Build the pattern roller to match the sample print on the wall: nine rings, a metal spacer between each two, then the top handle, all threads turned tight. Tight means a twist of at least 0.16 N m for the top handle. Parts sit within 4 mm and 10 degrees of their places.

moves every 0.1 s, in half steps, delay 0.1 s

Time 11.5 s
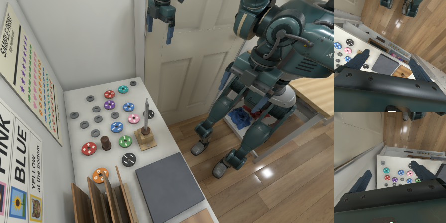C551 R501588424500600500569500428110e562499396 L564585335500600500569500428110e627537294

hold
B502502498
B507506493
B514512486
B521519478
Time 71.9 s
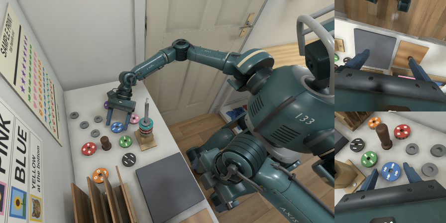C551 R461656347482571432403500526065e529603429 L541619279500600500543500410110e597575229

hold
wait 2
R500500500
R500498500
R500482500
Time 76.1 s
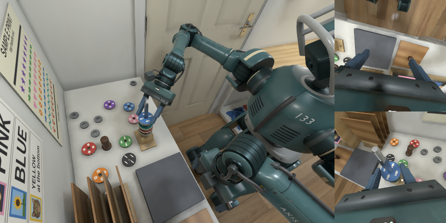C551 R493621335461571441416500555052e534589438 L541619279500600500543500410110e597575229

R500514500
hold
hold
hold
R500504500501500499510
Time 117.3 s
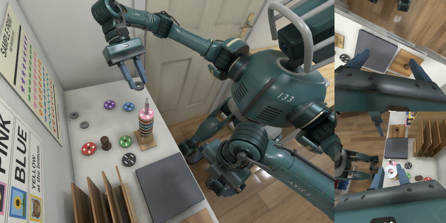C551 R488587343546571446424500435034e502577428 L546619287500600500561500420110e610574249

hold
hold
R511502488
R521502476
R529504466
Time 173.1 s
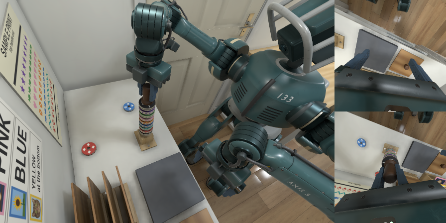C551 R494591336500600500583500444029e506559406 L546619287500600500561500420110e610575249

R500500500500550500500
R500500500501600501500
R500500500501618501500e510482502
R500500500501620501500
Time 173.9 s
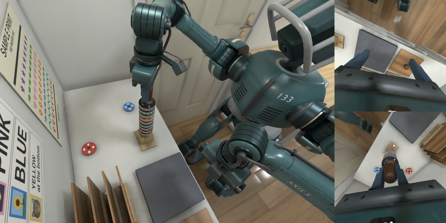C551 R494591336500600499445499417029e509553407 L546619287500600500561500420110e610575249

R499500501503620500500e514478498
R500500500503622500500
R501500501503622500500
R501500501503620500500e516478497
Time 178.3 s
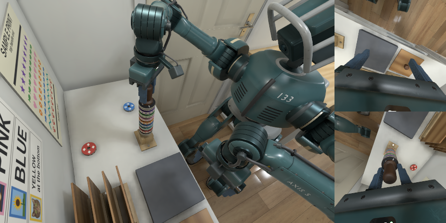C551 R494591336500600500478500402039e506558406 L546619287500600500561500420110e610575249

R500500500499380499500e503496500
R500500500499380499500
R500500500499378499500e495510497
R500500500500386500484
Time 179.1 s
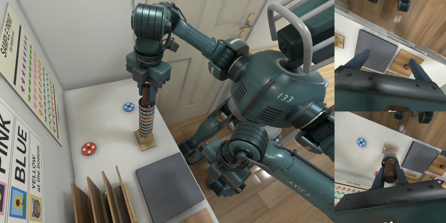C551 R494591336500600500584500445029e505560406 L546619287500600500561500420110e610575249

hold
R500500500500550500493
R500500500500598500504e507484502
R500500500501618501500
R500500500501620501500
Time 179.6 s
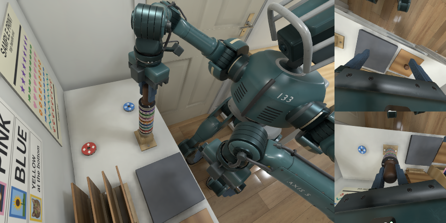C551 R494591336500600500541500409029e506558406 L546619287500600500561500420110e610575249

R500500500501622501500e510482502
R500500500501622501500
R501500501503622500500
R500500503503622500500e511480501
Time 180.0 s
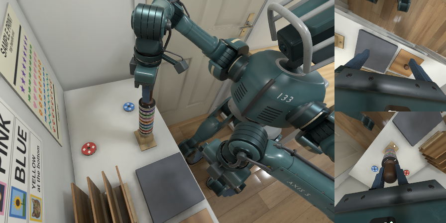C551 R494591336500600499456499410029e508555407 L546619287500600500561500420110e610575249

R500500503503622500500
R501500501503622500500
R500500500503620500500e514478498
R500500500503620500500
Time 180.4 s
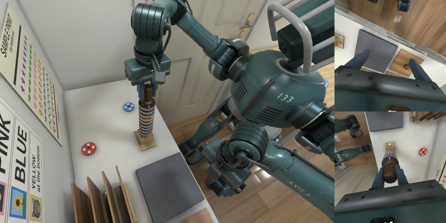C551 R493591336500600499402500479029e510550408 L546619287500600500561500420110e610575249

R500500500503620500500
R501500501503622500500
R501500501503622500500e519476497
R501500501503622500500
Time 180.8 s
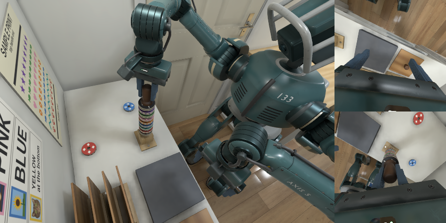C551 R494591336500600499415500553029e514546407 L546619287500600500561500420110e610575249

R500500500501620501500
R500500500501620501500
R500500500501622501500e510488496
R500500500503620500500e503496497
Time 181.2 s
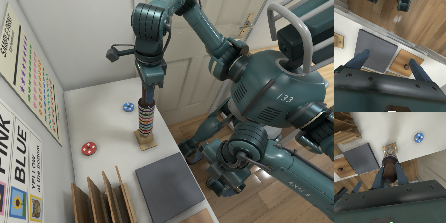C551 R494591336500600499499501600029e517542407 L546619287500600500561500420110e610575249

R500500500503620500500
R500500500503620500500e499500499
R501500501501620501500
R500500503501622501500
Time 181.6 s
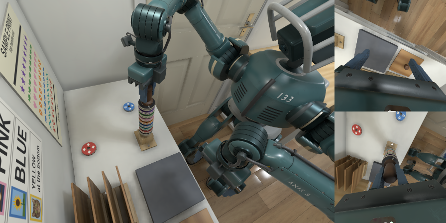C551 R494591336500600499576501565029e517542407 L546619287500600500561500420110e610575249

R499500501503622500500
R500500500503614500510
R500500500503572500500
R500500500500528500500
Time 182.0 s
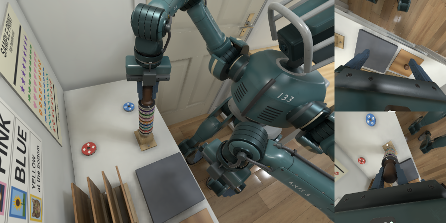C551 R494591336500600500600500498038e521538406 L546619287500600500561500420110e610575249

R500500500
R500500500500492500500
R500500500500450500500
R500500500501404499500
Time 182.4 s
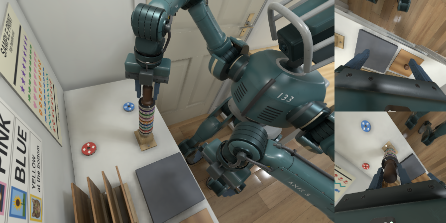C551 R494591336500600500600500507039e520538406 L546619287500600500561500420110e610575249

R500500500500382497500
R500500500499380499500
R500500500499378499500e484522506
R500500500500378500500
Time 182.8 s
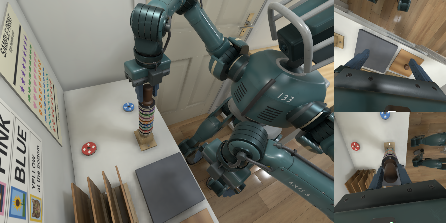C551 R494591336500600500559500581039e515544407 L546619287500600500561500420110e610575249

R500500500500378500500
R500500500499378499500
R500502500499378499500e486520502
R500500500499378499500
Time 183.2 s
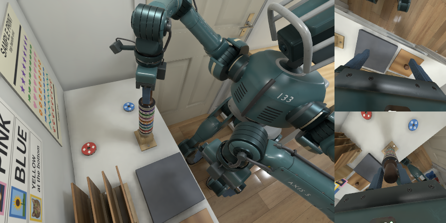C551 R494591336500600500473500596039e512549407 L546619287500600500561500420110e610575249

R500500500499380499500
R499500501499378499500
R500500500500380500500e490514498
R500500500500380500500
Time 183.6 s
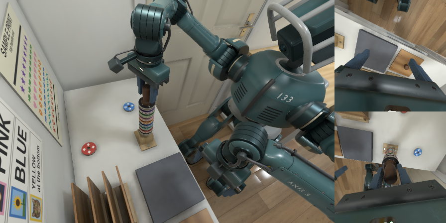C551 R493591336500600500408500540039e509553407 L546619287500600500561500420110e610575249

R501500499499380499500
R500502500500378497500
R500500500499378499500e493514498
R500500500499380499500
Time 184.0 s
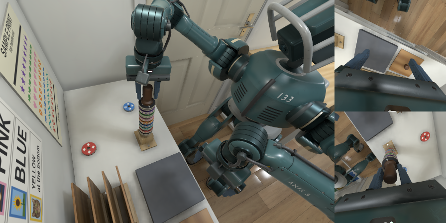C551 R494591336500600500407500464039e507557406 L546619287500600500561500420110e610575249

R500500500499380499500
R500500500500378500500e500500500
R500500500500378500500
R503500500499380499500e499502499
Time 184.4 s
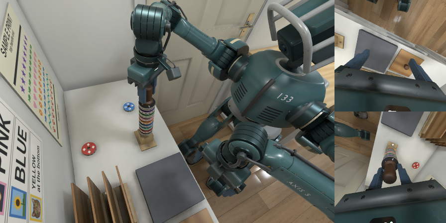C551 R493591336500600500469500405039e506558406 L546619287500600500561500420110e610575249

R500502500500378497500e501496501
R499500501499378499500
R500498500499380499500e497506497
R500502500500388500484
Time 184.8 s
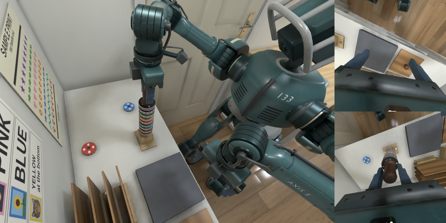C551 R494591336500600500555500416039e505559406 L546619287500600500561500420110e610575249

R500500500500428500500
R500500500500472500500
hold
hold
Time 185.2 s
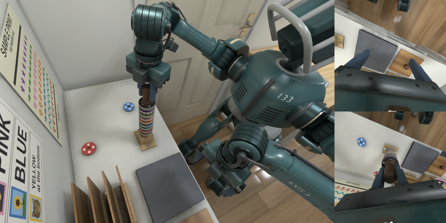C551 R494591336500600500585500447029e505560406 L546619287500600500561500420110e610575249

R500500500500500500493
R500500500500500500504
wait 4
R500500500500550500500
R500500500501600501500e508484503
R500500500501620501500
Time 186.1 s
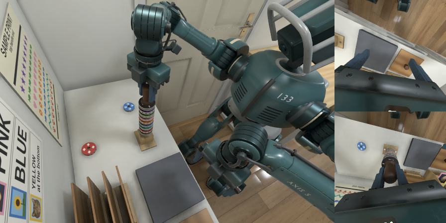C551 R494591336500600500561500421029e506559406 L546619287500600500561500420110e610575249

R500500500501620501500
R500500500501620501500
R500500500501622501500e511478504
R500500500501622501500
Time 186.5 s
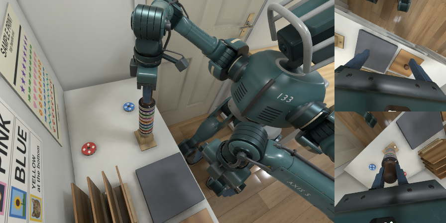C551 R494591336500600499466499406029e507555407 L546619287500600500561500420110e610575249

R500500503501622501500
R499500501503622500500
R499500501503622500500e514478498
R501500501503622500500
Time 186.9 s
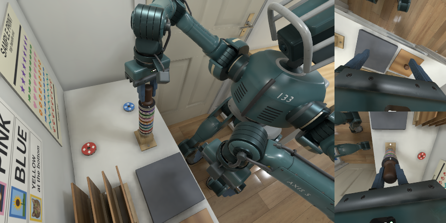C551 R493591336500600499410500457029e510552408 L546619287500600500561500420110e610575249

R501500501503622500500
R501500501503620500500e516476494
R500500500503622500500
R500500500503620500500
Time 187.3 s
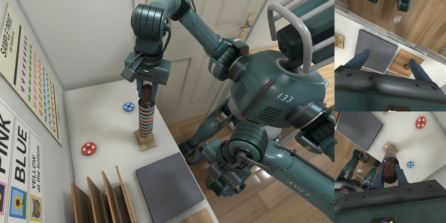C551 R494592336499600499409500542029e513547408 L546619287500600500561500420110e610575249

R500500500503622500500
R501500501503622500500e522474494
R501500501503620500500
R501500501503622500500e510488496
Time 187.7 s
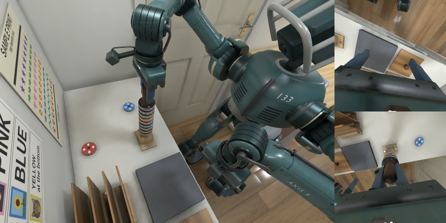C551 R494592336500600499476500597029e517542407 L546619287500600500561500420110e610575249

R500500500503622500500e499500499
R500500500503620500500e499502499
R500500500503622500500e499502499
R500500500503622500500
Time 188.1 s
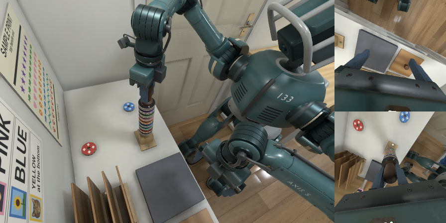C551 R494592336500600500569501572029e517542407 L546619287500600500561500420110e610575249

R500500503501622501500e501498499
R501500501501620501500
R500500500501614499510
R500500500501574499500
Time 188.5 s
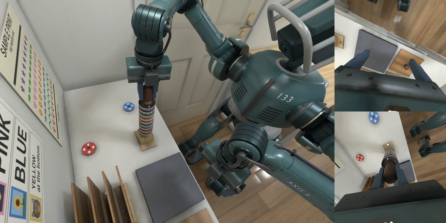C551 R494592336500600499600500505033e518540407 L546619287500600500561500420110e610575249

hold
hold
R500500500500492500500
R500500500500452500500
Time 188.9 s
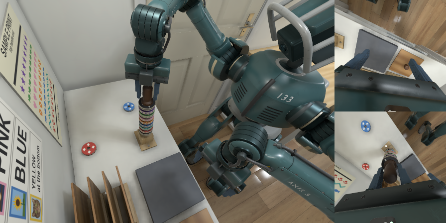C551 R494592336500600500600500499039e519540406 L546619287500600500561500420110e610575249

R500500500500410500500
R500500500500390500500
R500500500500384500500
R500500500499384499500
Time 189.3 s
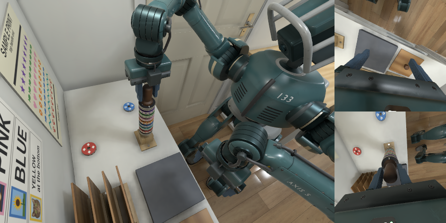C551 R494592336500600500577500564039e515545407 L546619287500600500561500420110e610575249

R500500500500384497500e486518502
R500500500500384500500
R500500500500384500500
R500502500499384499500
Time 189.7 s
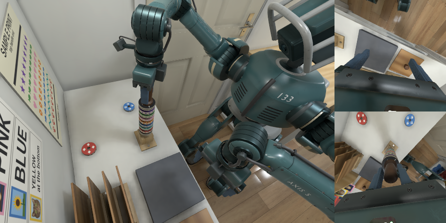C551 R494592336499600500503500600039e511549407 L546619287500600500561500420110e610575249

R500502500499384499500e489518499
R500500500499386499500
R500498500499386499500
R499500501500384500500
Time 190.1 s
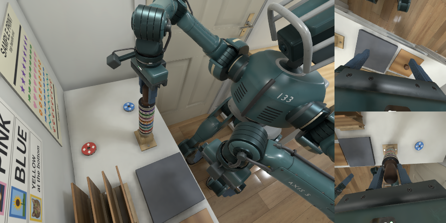C551 R494592336500600500420500560039e509553407 L546619287500600500561500420110e610575249

R500500500500382500500e492514497
R501500499499384499500
R500500500499384499500
R499502501499384499500
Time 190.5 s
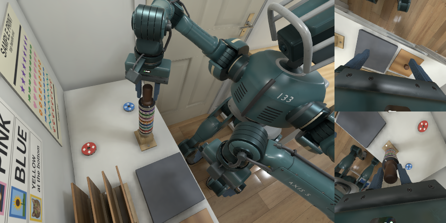C551 R494592336500600500402500479039e507557407 L546619287500600500561500420110e610575249

R500500500500384500500e493512495
R501500499500384500500e500500497
R501500499501384499500e503494500
R500500500500382497500
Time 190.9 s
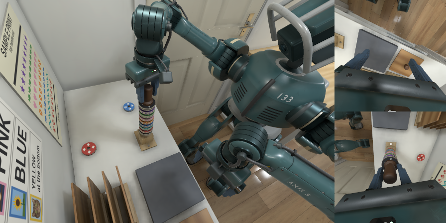C551 R494592336500600500442500418039e506558406 L546619287500600500561500420110e610575249

R500500500499384499500e497506500
R499502501499384499500e503498503
R500498500499392499484
R500500500500430500500
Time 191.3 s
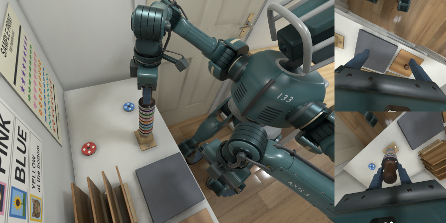C551 R494591336500600500528500404031e506559406 L546619287500600500561500420110e610575249

R500502500
hold
hold
R500502500500500500493
R500502500500500500504
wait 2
